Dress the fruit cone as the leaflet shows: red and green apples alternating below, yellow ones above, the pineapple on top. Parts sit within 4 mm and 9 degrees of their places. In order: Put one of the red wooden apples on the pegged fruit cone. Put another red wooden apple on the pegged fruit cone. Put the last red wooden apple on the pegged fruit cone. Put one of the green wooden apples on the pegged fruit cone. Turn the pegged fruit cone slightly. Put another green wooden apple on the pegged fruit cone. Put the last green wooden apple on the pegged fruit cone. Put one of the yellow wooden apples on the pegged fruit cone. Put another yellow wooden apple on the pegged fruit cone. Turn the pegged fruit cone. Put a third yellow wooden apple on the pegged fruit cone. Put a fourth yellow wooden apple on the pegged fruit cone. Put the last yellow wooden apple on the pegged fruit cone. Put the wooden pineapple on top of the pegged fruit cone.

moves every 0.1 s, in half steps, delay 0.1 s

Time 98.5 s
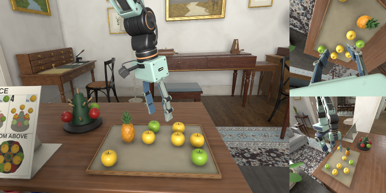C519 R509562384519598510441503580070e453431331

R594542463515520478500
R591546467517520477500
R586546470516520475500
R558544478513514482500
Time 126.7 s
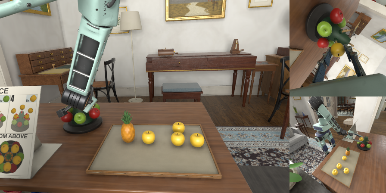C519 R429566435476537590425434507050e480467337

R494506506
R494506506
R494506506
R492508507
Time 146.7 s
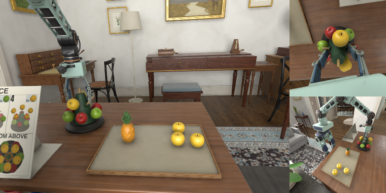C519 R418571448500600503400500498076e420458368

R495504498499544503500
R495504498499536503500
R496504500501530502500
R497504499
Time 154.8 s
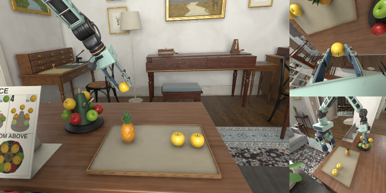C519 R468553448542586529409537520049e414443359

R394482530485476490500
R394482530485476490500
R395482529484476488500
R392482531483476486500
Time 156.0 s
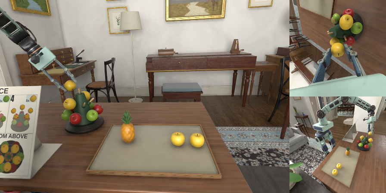C519 R401555460552583519429555456049e383462366

R479544482492492498500
R500522491496496500500
hold
R500500500
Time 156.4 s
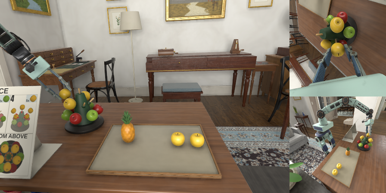C519 R396562457553583518433554449049e378468367

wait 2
R503502501
R507506501
R509508500
R508508498
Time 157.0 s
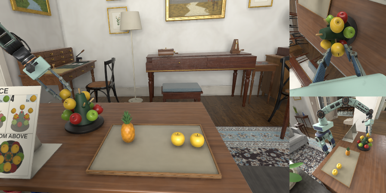C519 R397563457553583518433554449049e379468367

R509508495
R510506497
R508506498
R508508498
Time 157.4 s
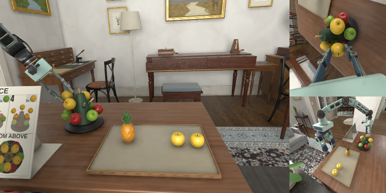C519 R399565456553583518433554449049e379468367

R507508496
R509508495
R507508496
R507508496
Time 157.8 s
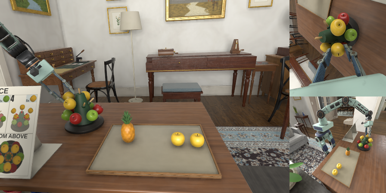C519 R400566456553583518433554449049e380467367

R507508496
R509508495
R509508495
R508508498
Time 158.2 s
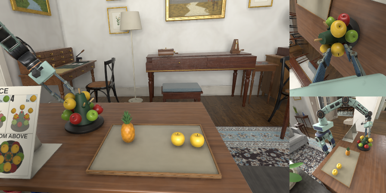C519 R402568455553583518433554449049e380467367

R505506497
hold
hold
R502502499500502500510
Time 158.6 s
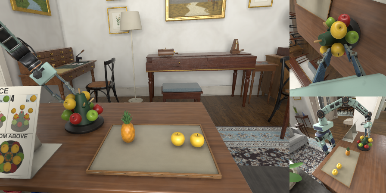C519 R403569455553583518433554449049e380467367

hold
hold
hold
R498494496
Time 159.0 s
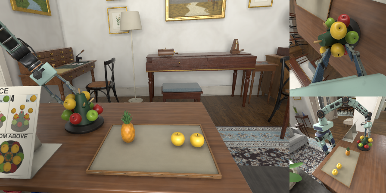C519 R403569455553583518433554449060e380467367

R492478486
R488456474503502501500
R492428464510510506500
R506414456515518510500
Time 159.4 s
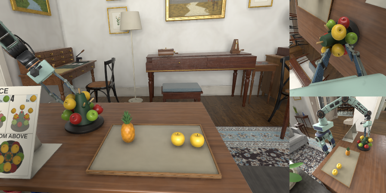C519 R402564452553583518433554450060e380461364

R525414450517522511500
R550434450517524511510
R574460451517526511500
R588484453517526511500
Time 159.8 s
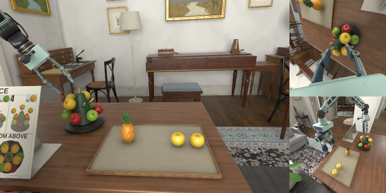C519 R407547442550584522422554468060e383441352

R595498453516526512500
R597506457516526512500
R600510458517526511500
R597512457517526511500
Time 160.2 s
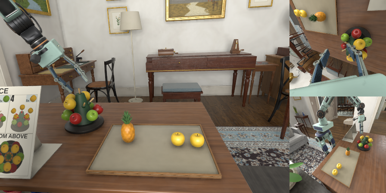C519 R427546431546585524414550491070e390432345

R595512458516526512500
R595512458515526510500
R597512457515528510500
R597510457515528510500
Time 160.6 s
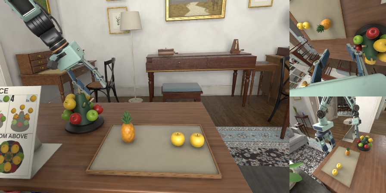C519 R448548422544586526410542514070e397428342

R598510459515526510500
R598512459515526510500
R597516457515528510500
R596520459515528510500
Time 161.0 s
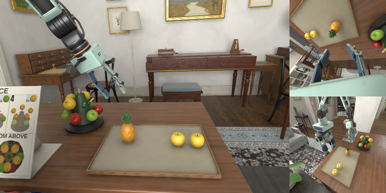C519 R469551412543586527413532537070e406426342

R595526462513526511500
R597532466512526509500
R595538469514528509500
R591544471515528510500
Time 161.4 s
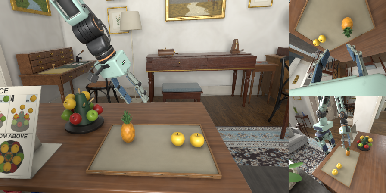C519 R489556404542587527420520557070e421428343

R590550474515528510500
R590556477514528509500
R583560478514526509500
R576558482514524509500
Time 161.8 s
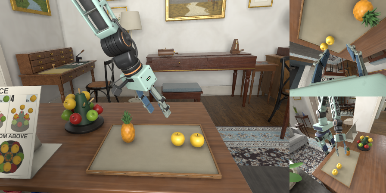C519 R509567398541587527434508574070e439435346

R554548487510516506500
R529538496505510502500
R509518500
hold
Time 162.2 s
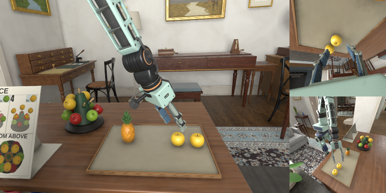C519 R521578394541587528444500583070e452444347

hold
hold
R504524503
R507548505
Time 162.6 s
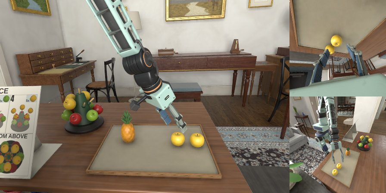C519 R521579395542586528444500583070e452444348

R510560506
R507554505
R506542503
R504530503
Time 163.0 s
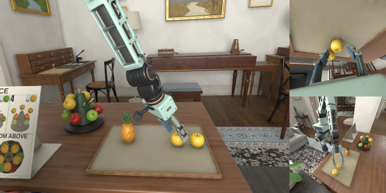C519 R523590395542587528444500583070e455453352

R503516501
hold
hold
R500500500500500500473
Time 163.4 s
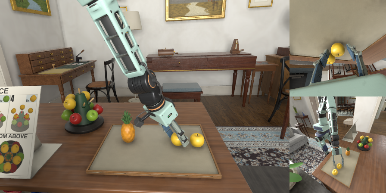C519 R523594396542586528444500583070e456456354

hold
hold
hold
hold
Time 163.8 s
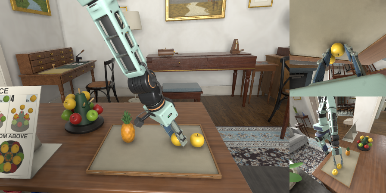C519 R523594396542586528444500583050e456456354

hold
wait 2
R498476501
R491454505
R467438522498498501500
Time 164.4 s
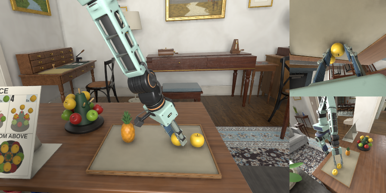C519 R523592396542586528444500583049e456455354

R443440542498496501500
R426446556496496502500
R419456557496494502500
R417460561497492504500
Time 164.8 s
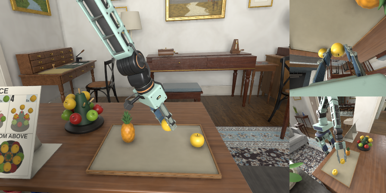C519 R513580404540587528442501582049e445446353

R419464560498492508500
R417466561498492513500
R417466561497490515500
R416468563497488520500e516488483
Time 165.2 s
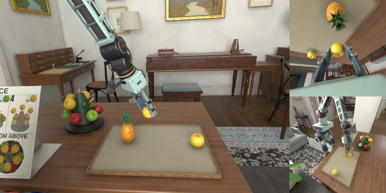C519 R495572417534590528438499578049e435441354

R414472564497488524500e533496482
R416476563497486529500e543506488
R416478563499484532500
R422484558500486534500
